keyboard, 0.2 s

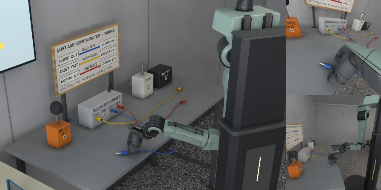R -67 1096 1723, -42 91 -4, -11 0 99, 16, tips 23 32 129, 23 81 131, 7 52 89, -14 48 80. Base. Camera 1120, 0 42 91, 100 0 0

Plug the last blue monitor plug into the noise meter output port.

> a10 f14 s2 x1
